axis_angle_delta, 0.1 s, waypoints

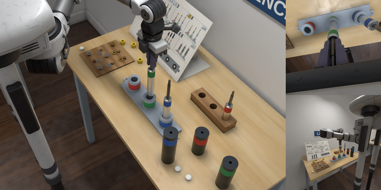R 579 -74 249, 0 0 -100, 1 -100 0, 11. Base. Camera 67 -784 1074, 37 55 -75, 83 -55 0

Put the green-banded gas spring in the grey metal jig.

position: -0.4 0.1 -0.1; rotation: 0.09 0.59 -0.81 0.4; gripper: 0.0
base: 0.1 -0.1 0.0
